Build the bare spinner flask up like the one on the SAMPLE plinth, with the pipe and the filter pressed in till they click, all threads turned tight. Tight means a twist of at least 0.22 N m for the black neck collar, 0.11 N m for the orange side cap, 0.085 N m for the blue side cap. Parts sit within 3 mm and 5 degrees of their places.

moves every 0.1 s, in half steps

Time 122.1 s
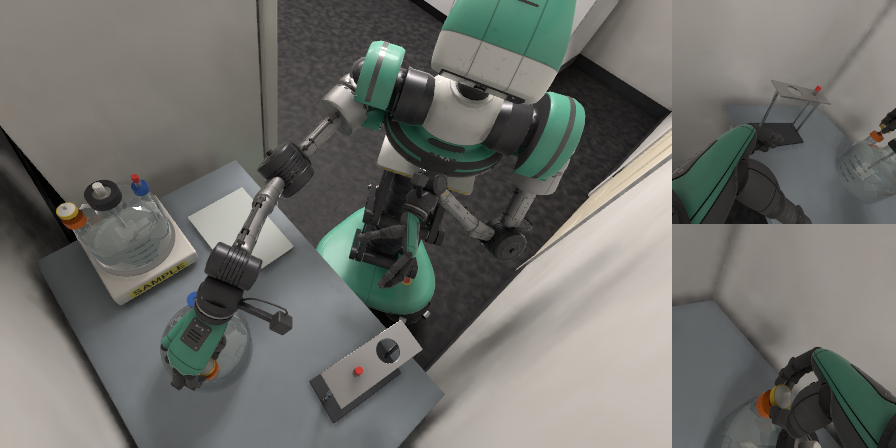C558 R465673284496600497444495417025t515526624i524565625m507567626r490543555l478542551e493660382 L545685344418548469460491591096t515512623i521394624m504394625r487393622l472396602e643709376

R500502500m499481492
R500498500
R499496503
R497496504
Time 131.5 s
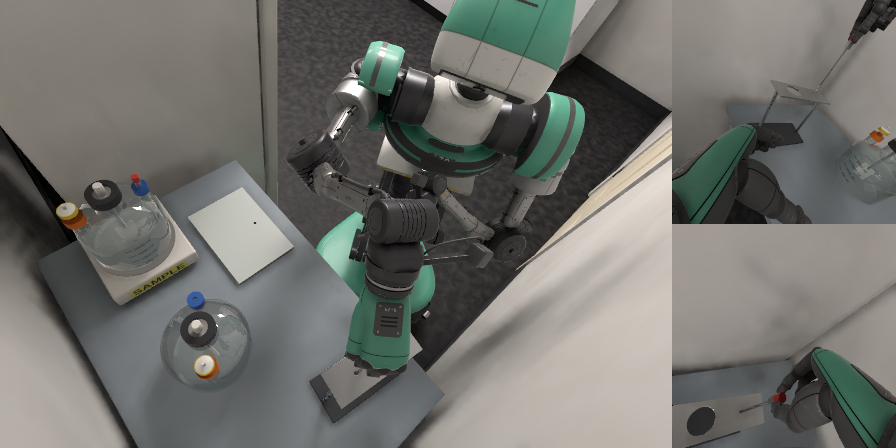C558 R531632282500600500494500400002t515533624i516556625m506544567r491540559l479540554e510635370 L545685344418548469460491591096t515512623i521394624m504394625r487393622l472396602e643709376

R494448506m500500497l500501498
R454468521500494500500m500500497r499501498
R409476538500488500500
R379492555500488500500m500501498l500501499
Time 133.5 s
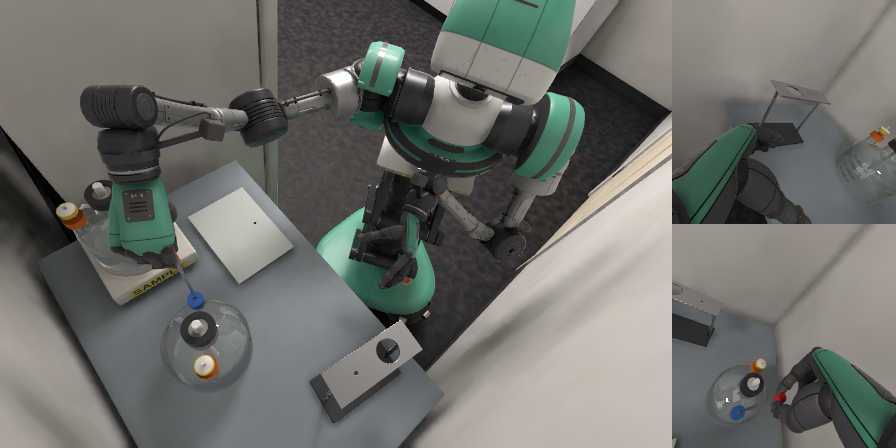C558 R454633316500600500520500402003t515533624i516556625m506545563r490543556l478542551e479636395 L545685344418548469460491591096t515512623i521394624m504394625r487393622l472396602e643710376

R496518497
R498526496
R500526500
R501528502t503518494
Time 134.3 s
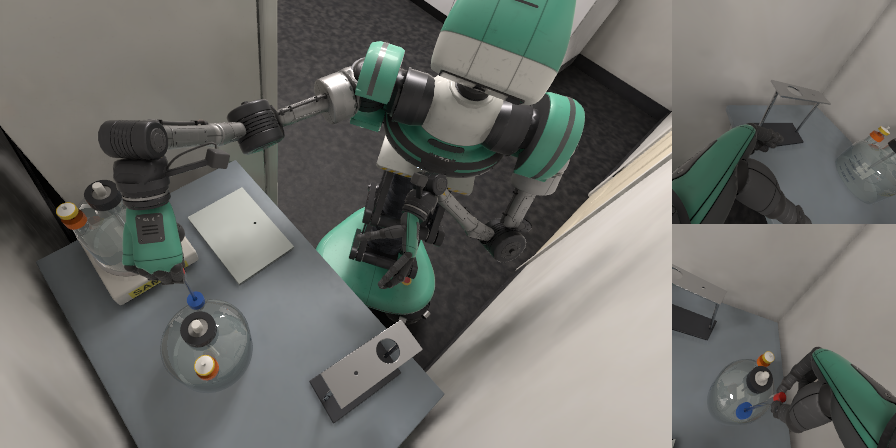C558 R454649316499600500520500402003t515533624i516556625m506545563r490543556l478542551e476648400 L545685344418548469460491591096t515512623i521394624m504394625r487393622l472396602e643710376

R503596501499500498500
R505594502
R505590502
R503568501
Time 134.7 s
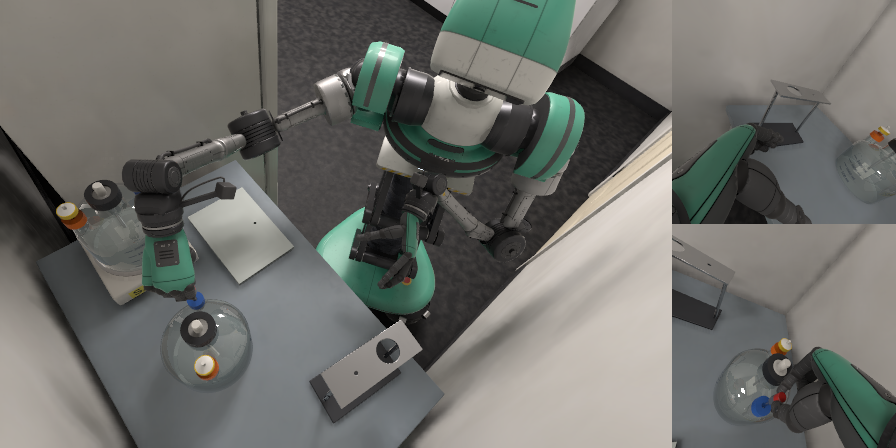C558 R454668316500600500520500402003t515533624i516556625m506545563r490543556l478542551e474660406 L545685344418548469460491591096t515512623i521394624m504394625r487393622l472396602e643710376

R502542499
R502518499
hold
R503500501
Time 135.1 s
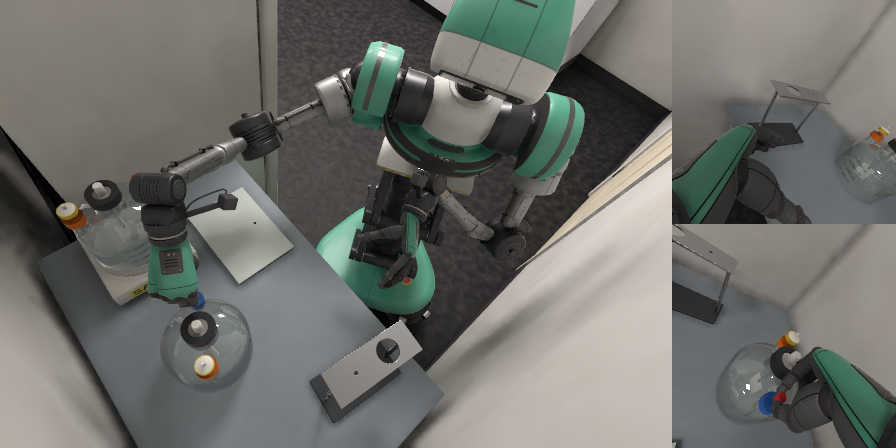C558 R454674316500600500520500402003t515533624i516556625m506545563r490543556l478542551e474663408 L545685344418548469460491591096t515512623i521394624m504394625r487393622l472396602e643710376

hold
Rt502513496i502488496
Rt501505499i501496499
Rt500499500i500501500
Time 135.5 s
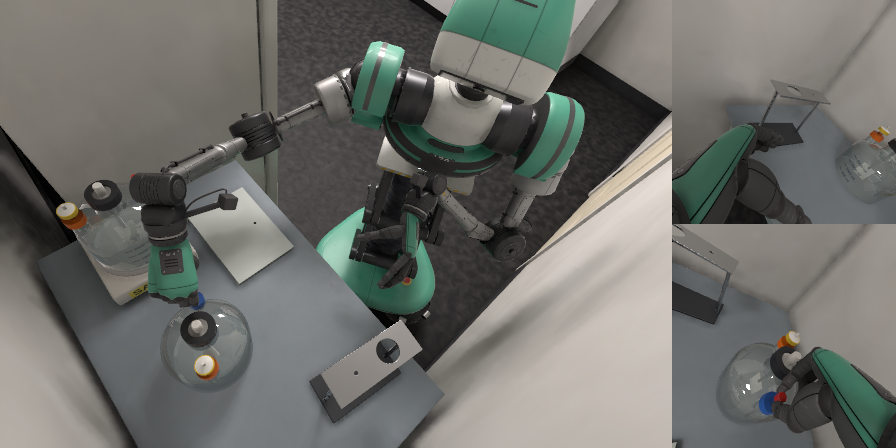C558 R454674316500600500520500402003t514533624i516557626m506545563r490543556l478542551e474663408 L545685344418548469460491591096t515512623i521394624m504394625r487393622l472396602e643710376

Rt500498500i500501500
R502498499t501498500i500501500
R499478503t501498500i500502500
R497460504t501495500i499507500m500500502r500499501l500499501
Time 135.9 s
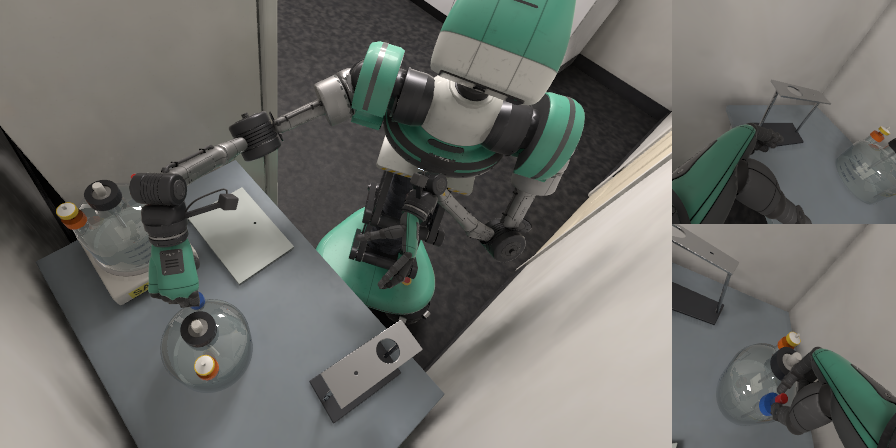C558 R455672316500600500520500402006t515530624i516558626m506545563r490543556l478542551e474662408 L545685344418548469460491591096t515512623i521394624m504394625r487393622l472396602e643710376

R497466504t500496500i499507500r500499502l500499504
R500484500t500499500i499506500m500499507r500498506l500499503
R500498500m500499504r500499504l501498506
Rm500499507r500497504l500500503
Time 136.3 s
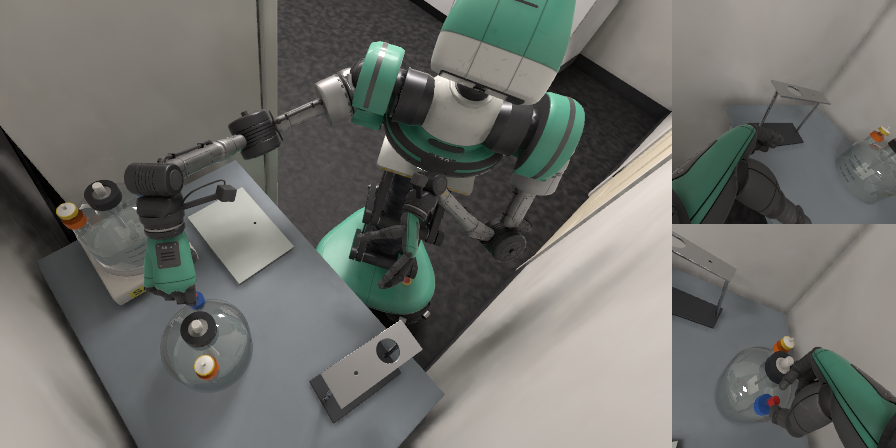C558 R454668316500600500520500402012t515527624i515566626m506544568r490541561l478540555e474660407 L545685344418548469460491591096t515512623i521394624m504394625r487393622l472396602e643710376

Rm500500505r500498503l500500503
Rm500500505r500499503l500500501
Rt512505500i499510501m500499505r500500502
Rt536521493i499535498m499507528r500499514l501499503
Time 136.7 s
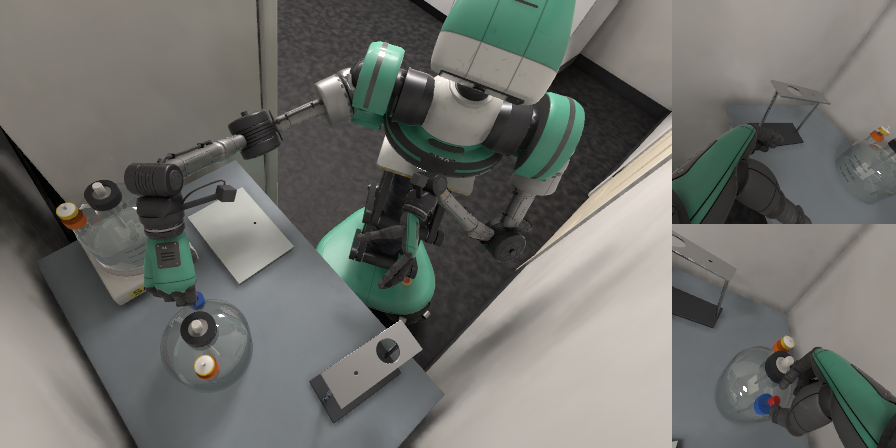C558 R454668316500600500520500402012t517529624i515568626m506543574r490539564l478540558e474660407 L545685344418548469460491591096t515512623i521394624m504394625r487393622l472396602e643710376

Rt549540479i503558486m497547552r497522548l498505528
Rt540554463i509563473m498600532r493573552l489537546
Rt507558455i506542476m502603500r492605519l478573530
Rt491541468i508526480m499568477r495587488l479574503
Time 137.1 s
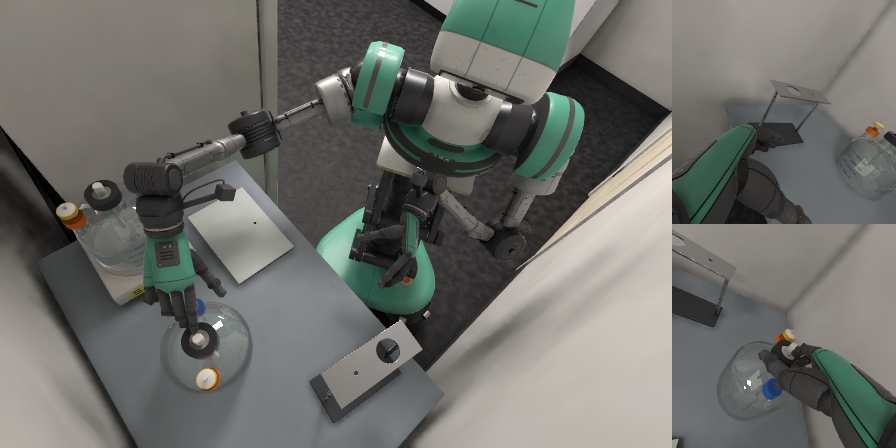C558 R454668317500600500519500402033t569582592i521633607m504625622r484602621l465570604e474660407 L545685344418548469460491591096t515512623i521394624m504394625r487393622l472396602e643710376

Rt491521482i505508492l494549485
Rt497504497i501497504m499500500r500509491l499515491
Rt498487509i493464525m499463521r501480513l502500501
Rt490472514i490432529m500413511r504430518l505470514
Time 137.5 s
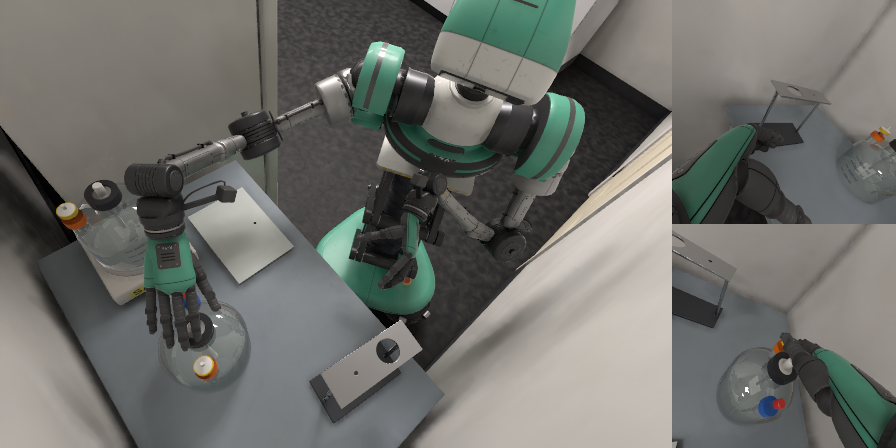C558 R454668316500600500520500402023t558600578i523633608m504643612r483639603l459617591e474660407 L545685344418548469460491591096t515512623i521394624m504394625r487393622l472396602e643710376

Rt477459510i494417518m501403475r507403485l515432501
Rt467454496i498435507m503429455r506421452l517427470
Rt475468493i501463498r504463453l511451459
Rt484481493i502479497m501495485l506486467
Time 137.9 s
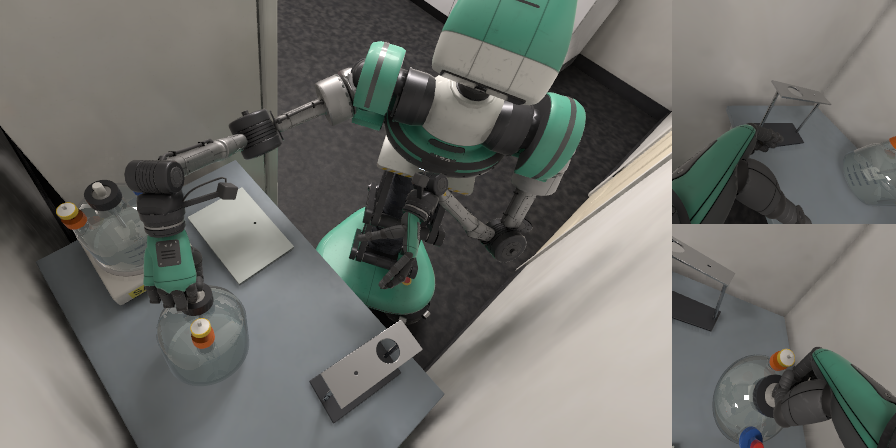C558 R455666316500600498520498402000t528551583i516558627m506545582r490540574l475539573e474660406 L545685344418548469460491591096t515512623i521394624m504394625r487393622l472396602e643710376

Rt494494497i501490497m500498493r500499493l504499491
Ri501489497m500499495r500500495l501500495
Rt499498500l500500497
Ri501491497m500500498
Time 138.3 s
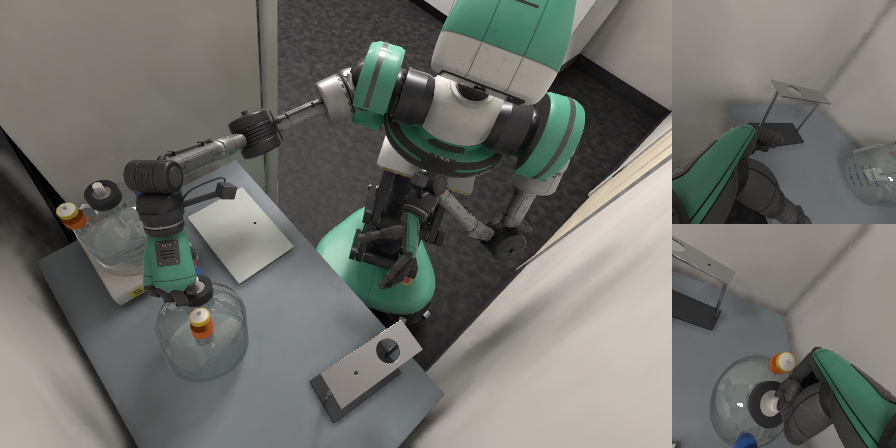C558 R455666316500600498520498402000t522545580i517547624m506543575r490540566l478538560e474660406 L545685344418548469460491591096t515512623i521394624m504394625r487393622l472396602e643710376

Rt499499500i501494498
Ri501495498
hold
hold
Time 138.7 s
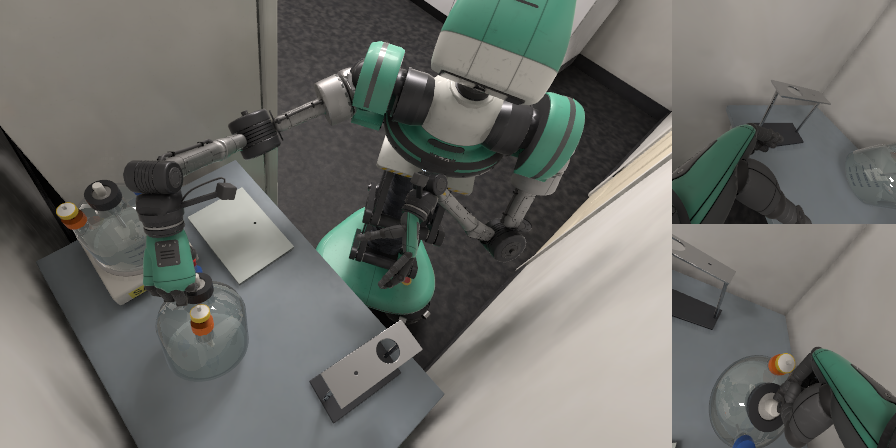C558 R454667316500600499520499402000t521544580i518543623m506543574r490540566l478538559e474660406 L545685344418548469460491591096t515512623i521394624m504394625r487393622l472396602e643710376

Ri500499499
R498510501
R501508493i499502501
R503504485i499504502
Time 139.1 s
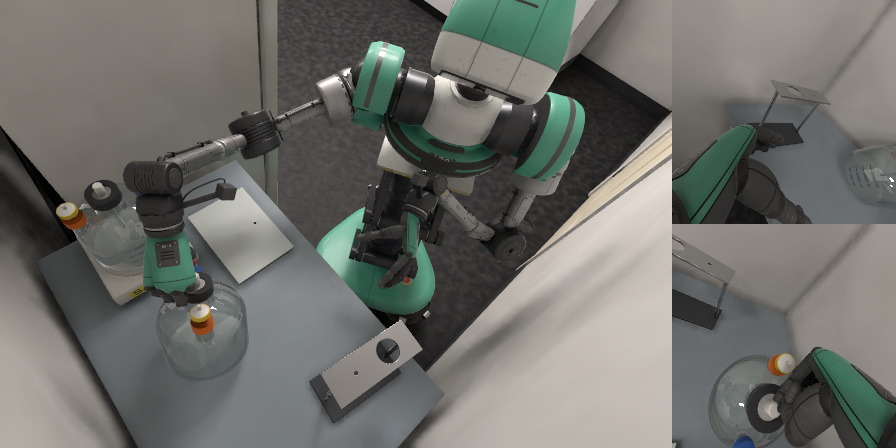C558 R455667315500600499520499402000t521544580i518542622m506543574r490540566l478538559e475660406 L545685344418548469460491591096t515512623i521394624m504394625r487393622l472396602e643710376

R505502479
R504500477i499502501
R504498477
R503498476
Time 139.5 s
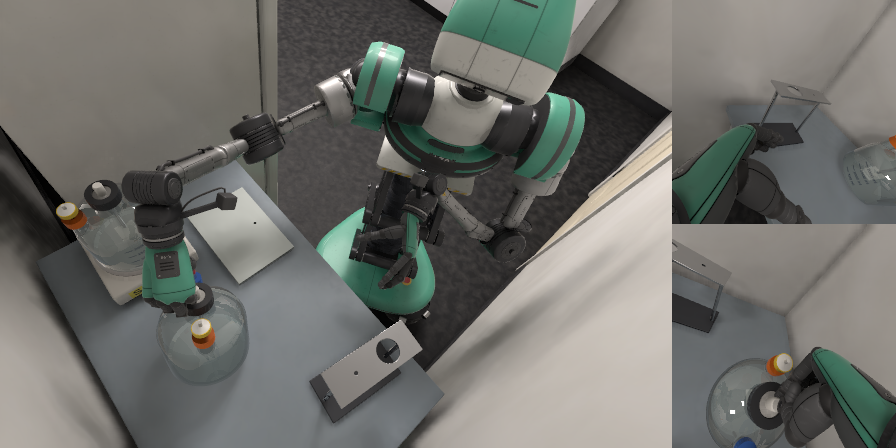C558 R455666311500600500520500402000t521544580i517548625m506543574r490540566l478538559e476658401 L545685343418548469460491591096t515512623i521394624m504394625r487393622l472396602e643710376

R503500473
R503502473
R505506472
R503506471
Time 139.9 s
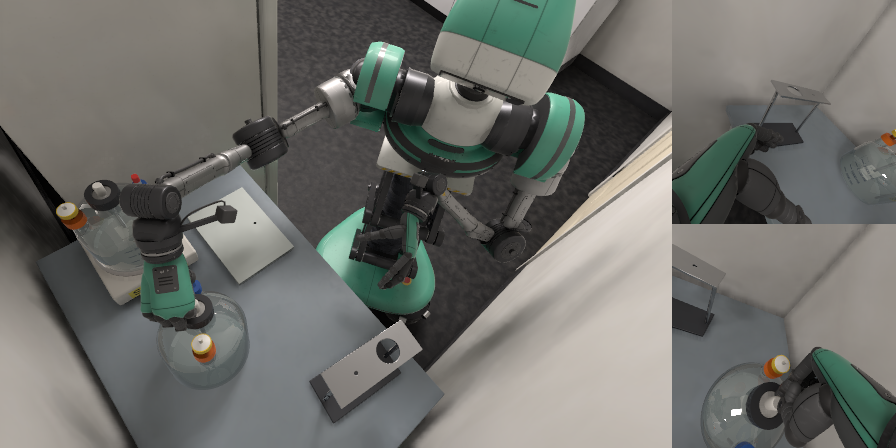C558 R456667305501600500520500402000t521544580i517549625m506543574r490540566l478538559e479656396 L545685343418548469460491591096t515512623i521394624m504394625r487393622l472396602e643710376

R503508473
R503508476i500497499
R504506477
R503506480i500496499
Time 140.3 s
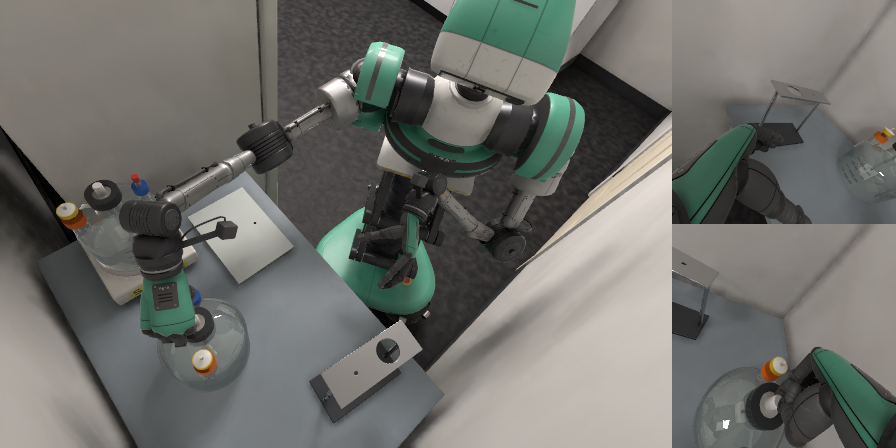C558 R457669299501600500520500402000t521544580i517550625m506543574r490540566l478538559e482653392 L545685343418548469460491591096t515512623i521394624m504394625r487393622l472396602e643710376

R502506483i501495498
R501504486i501494498
R500502488
R500502491i500499500
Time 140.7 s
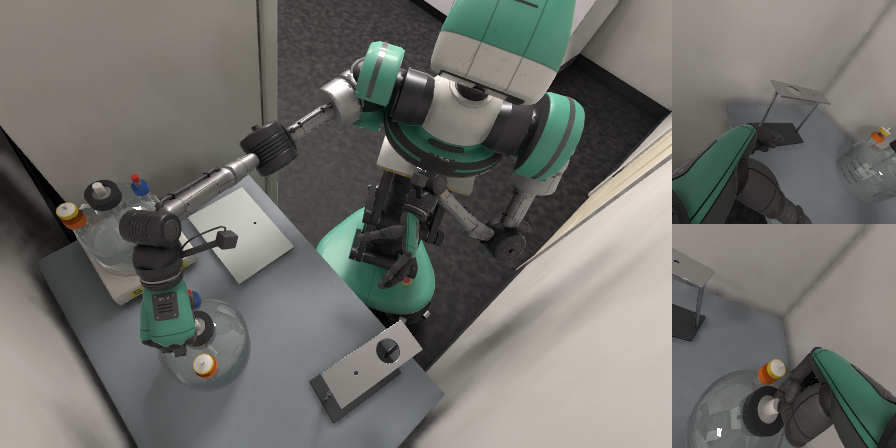C558 R457670296500600500520500402000t521544580i518545624m506543574r490540566l478538559e484651389 L545685344418548469460491591096t515512623i521394624m504394625r487393622l472396602e643710376

R502500495i500502501
hold
Ri500502501
hold
R500496500
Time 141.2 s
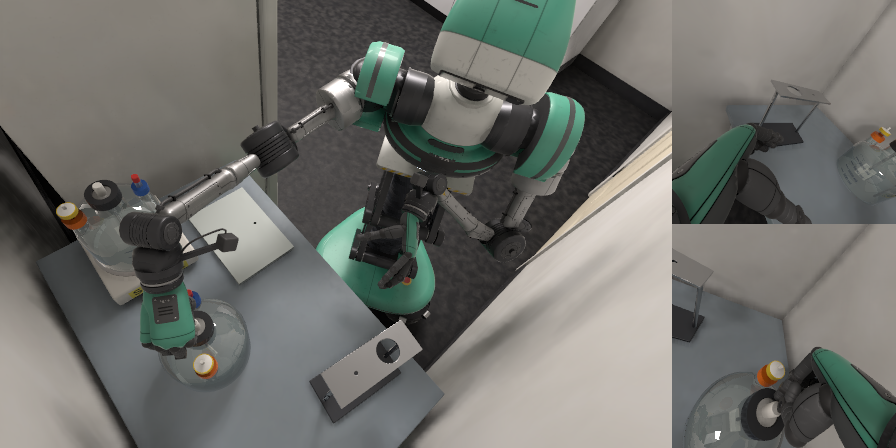C558 R457670295500600500520500402000t521544580i518548625m506543574r490540566l478538559e485651388 L545685344418548469460491591096t515512623i521394624m504394625r487393622l472396602e643710376

R499482498
R499464498
R501452502
R500450509
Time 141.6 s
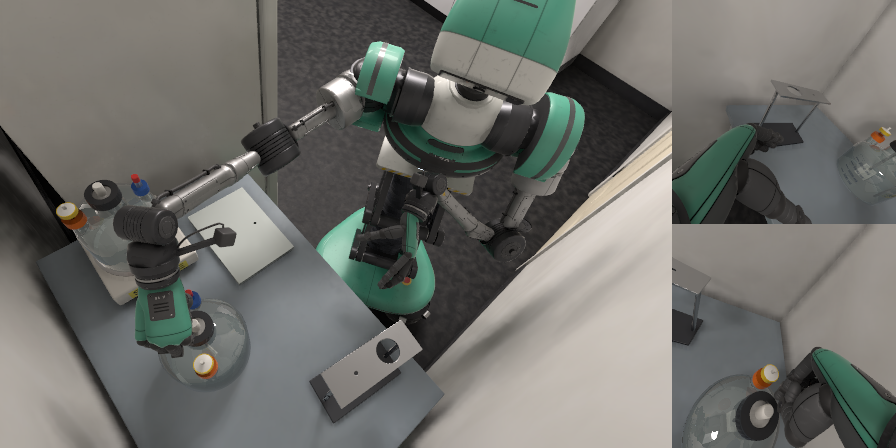C558 R457665295500600500520500402000t521544580i518548625m506543574r490540566l478538559e485647387 L545685344418548469460491591096t515512623i521394624m504394625r487393622l472396602e643710376

R494458531
R483474557e463518545
R477496583
R476514593
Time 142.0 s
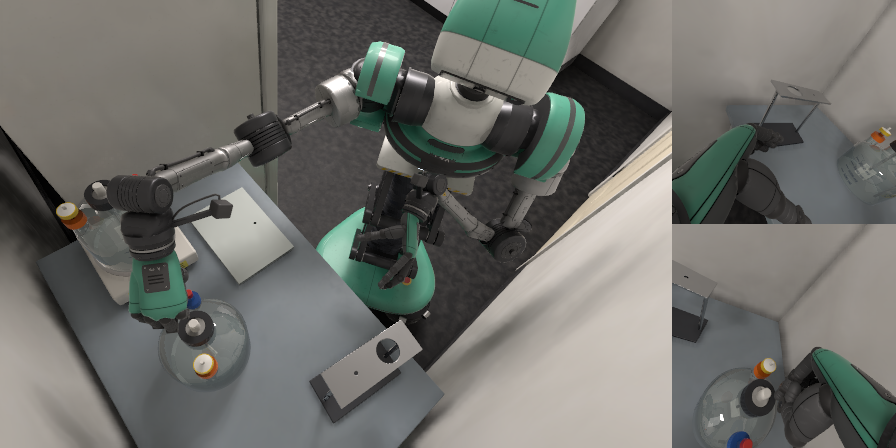C558 R455659305500600499520499402000t521544580i518548625m506543574r490540566l478538559e479649395 L545685344418548469460491591096t515512623i521394624m504394625r487393622l472396602e643710376

R480532577
R487544548
R495542521
R498528505
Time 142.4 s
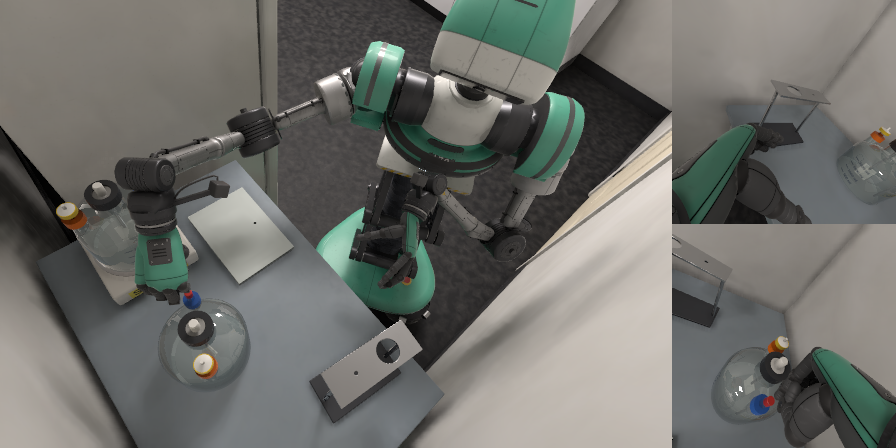C558 R452666316500600499520500402000t521544580i518548625m506543574r490540566l478538559e474658406 L545685344418548469460491591096t515512623i521394624m504394625r487393622l472396602e643710376

R500512500
hold
hold
hold
R500504500
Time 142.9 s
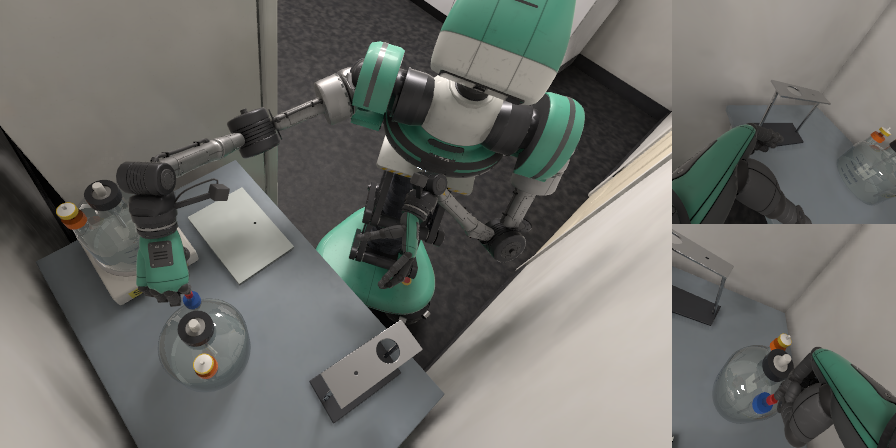C558 R452668316500600500520500402000t521544580i518548625m506543574r490540566l478538559e474659407 L545685344418548469460491591096t515512623i521394624m504394625r487393622l472396602e643710376

R500510500
R498518501
R496524500
R494532501
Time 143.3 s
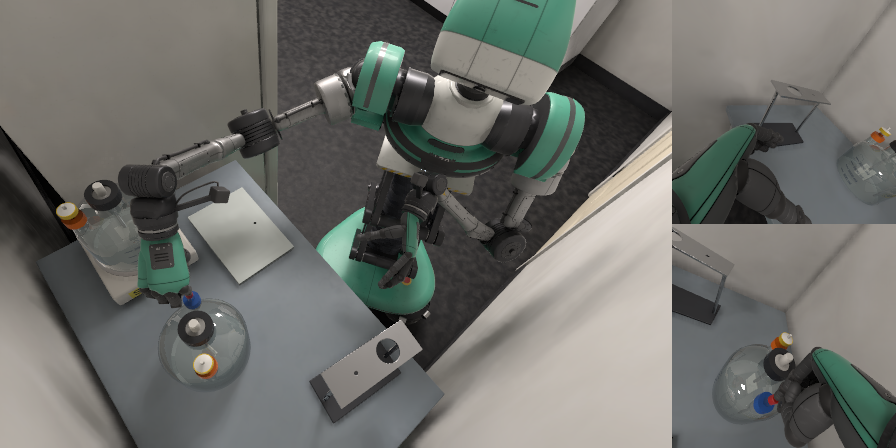C558 R452670316500600499520499402000t521544580i518547624m506543574r490540566l478538559e474660407 L545685344418548469460491591096t515512623i521394624m504394625r487393622l472396602e643709376

R492542502
R490542503
Ri499503501
hold
Ri499504501
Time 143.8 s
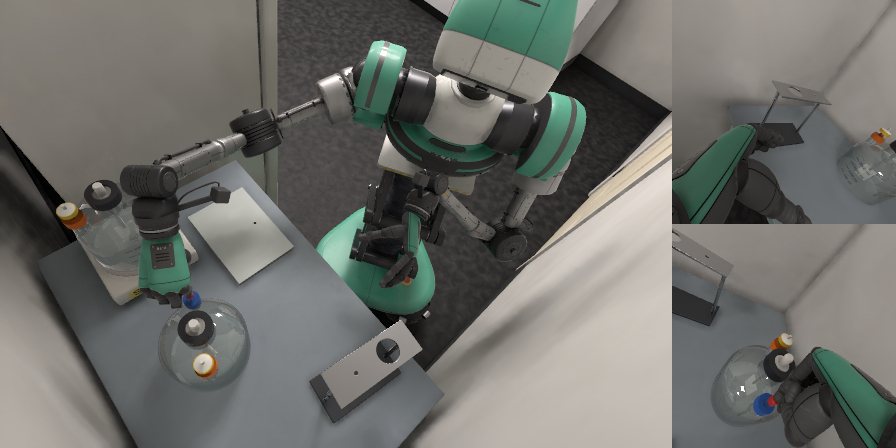C558 R452670316500600497520497402000t521544580i518546624m506543574r490540566l478538559e474660408 L546685344418548469460491591096t515512623i521394624m504394625r487393622l472396602e643709376

hold
hold
R494518501
R498496501i499505502
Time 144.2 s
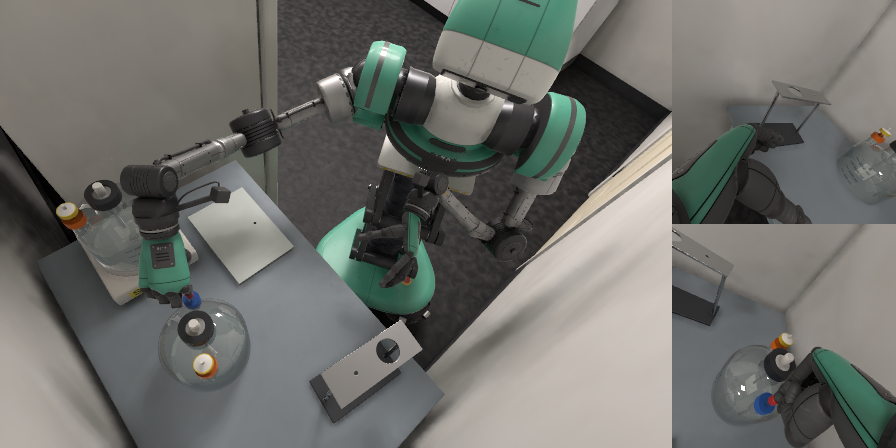C558 R452670316500600498520498402000t521544580i517546624m506543574r490540566l478538559e474660407 L545685344418548469460491591096t515512623i521394624m504394625r487393622l472396602e643710376

R500474500
R505450504i499505502
R533440518i500501500
R566448532i500498499
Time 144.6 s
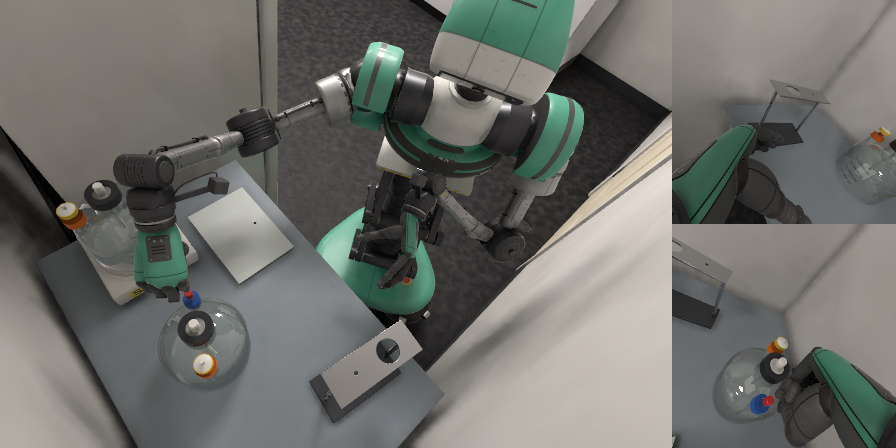C558 R453662317500600499520499402000t521544580i517551625m506543574r490540566l478538559e474657406 L544685344418548469460491591096t515512623i521394624m504394625r487393622l472396602e643710376

R586470544
R593486549i500497499
R597492552502498499500
R598492554i500498500
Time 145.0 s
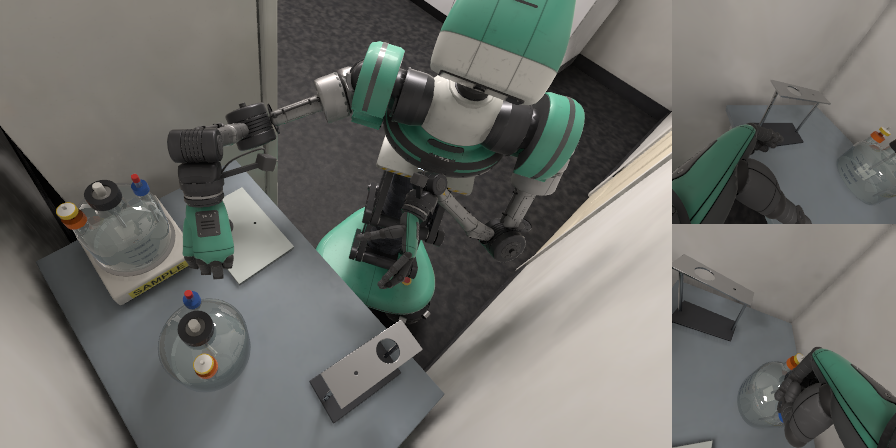C558 R472658327499600499520499402000t521544580i517547624m506543574r490540566l478538559e471662415 L545685344418548469460491591096t515512623i521394624m504394625r487393622l472396602e643710376

R596490555e490508540
R591490553501502497500i500501500
R560494535
hold
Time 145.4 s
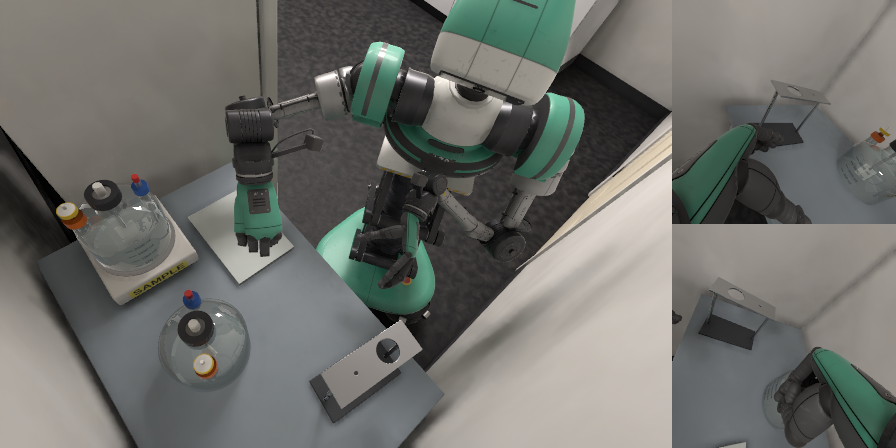C558 R489656336499600499519499402000t521544580i518546624m506543574r490540566l478538559e470663421 L545685344418548469460491591096t515512623i521394624m504394625r487393622l472396602e643710376

hold
hold
hold
Rt500501507i499510503m500500504r500500501
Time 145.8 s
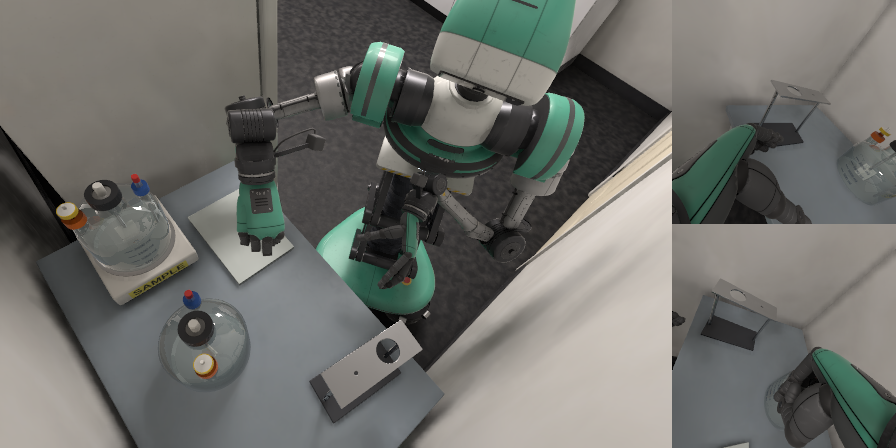C558 R489656336500600500519500402000t521544580i518546624m506543574r490540566l478538559e470663421 L545685344418548469460491591096t515512623i521394624m504394625r487393622l472396602e643710376

Rt498493528i499529506m499502521r500499513l501499506
Rt495469543i498547503m498523542r499513541l500501527
Rt494446535i502548499m498555545r498544554l497525546
Rt496455518i503531497m499554530r498561542l493559539
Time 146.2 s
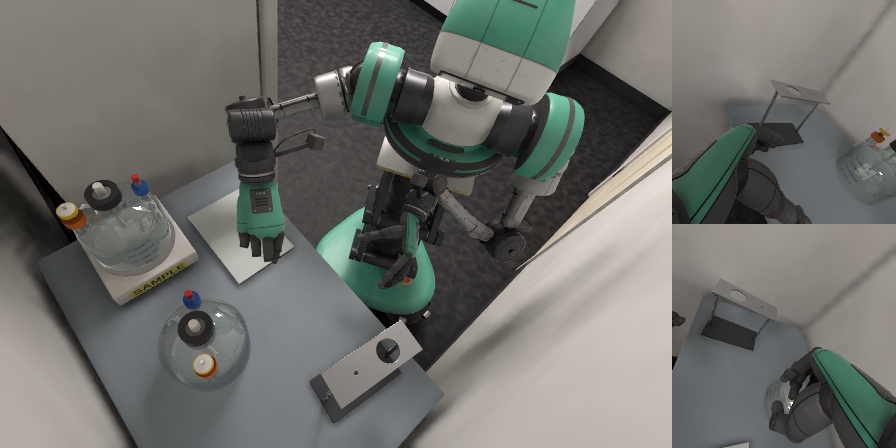C558 R489656336500600500519500402042t517519623i516588628m504563616r489550606l478539587e470663421 L545685344418548469460491591096t515512623i521394624m504394625r487393622l472396602e643710376

Rt498471501i504518496m500538510r499553517l494560518
Rt500489498i503508498m500519500l497543497
Rt500494498r500513498l500516494
hold
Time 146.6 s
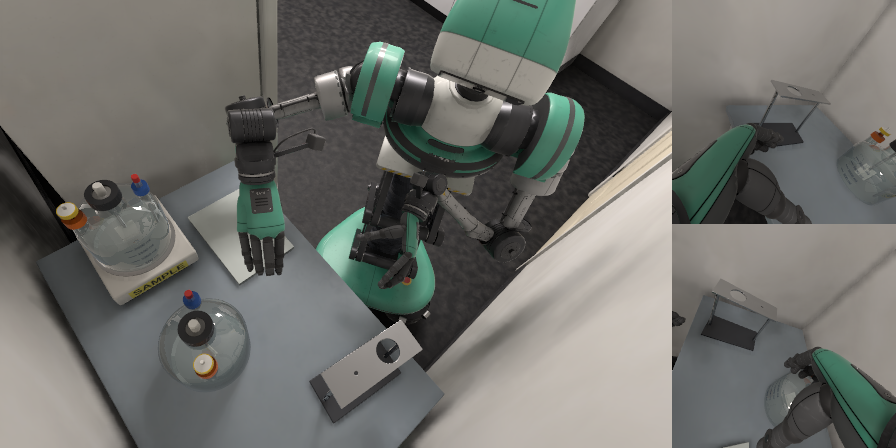C558 R489656336500600500519500402096t515489623i521604625m504605626r488603623l471601604e470663421 L545685344418548469460491591096t515512623i521394624m504394625r487393622l472396602e643710376

Rl500503498
Rl500502499
Rl500501500
hold
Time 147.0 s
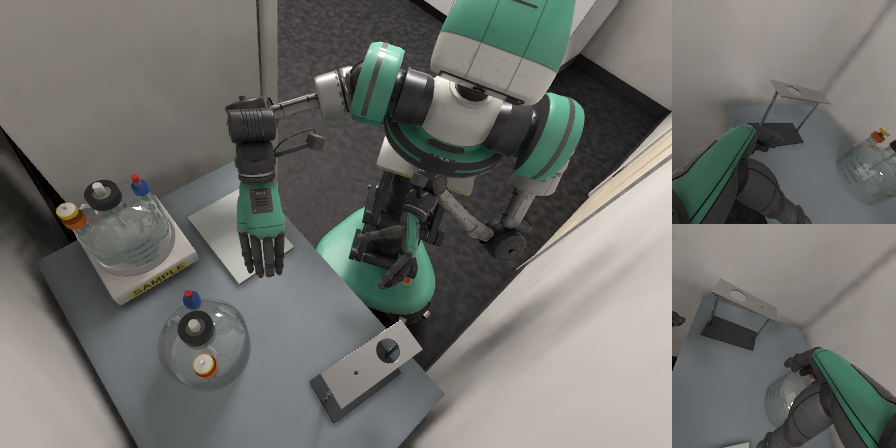C558 R489656336500600500519500402096t515488623i521605625m504606625r488607622l472604602e470663421 L545685344418548469460491591096t515512623i521394624m504394625r487393622l472396602e643710376

Rl500501500
hold
hold
hold
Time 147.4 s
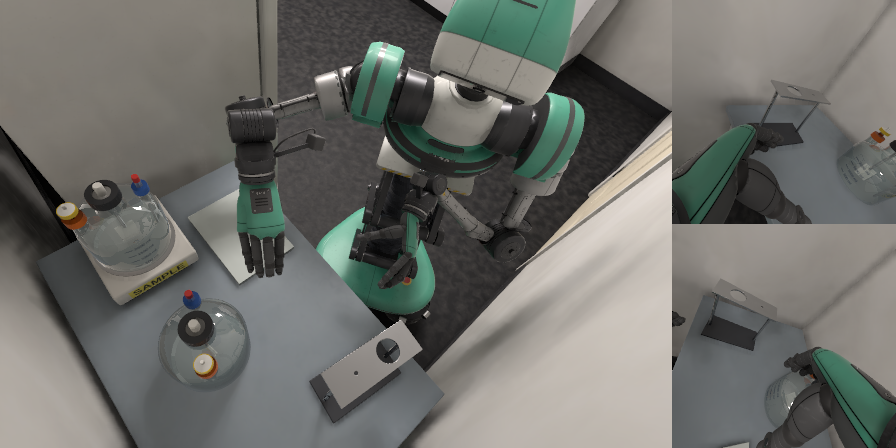C558 R489656336500600500519500402096t515488623i521605625m504606625r488607622l472604603e470663421 L545685344418548469460491591096t515512623i521394624m504394625r487393622l472396602e643710376

hold
hold
hold
hold
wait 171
done
